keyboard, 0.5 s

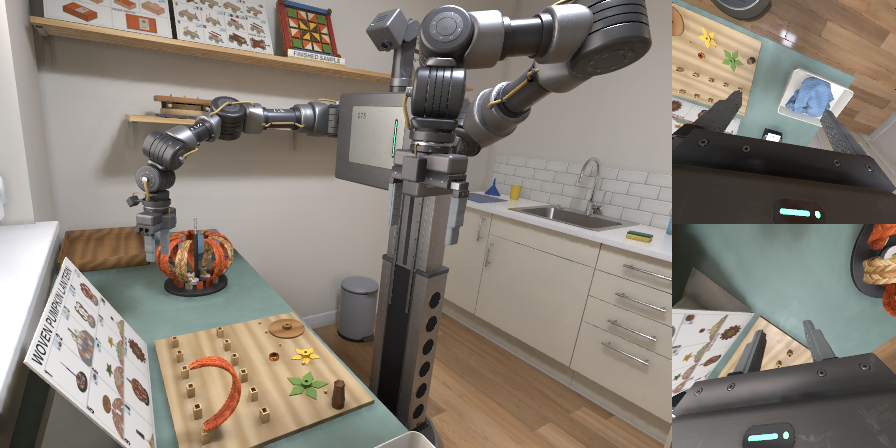R -460 377 986, -2 100 0, 15 0 99, 53. L 150 154 603, 0 100 0, 62 0 -78, 110. Base. Camera 598, 2 25 97, 100 -7 0

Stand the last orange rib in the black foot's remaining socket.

R> d1 s2 L> d2 B 0 0 13.9
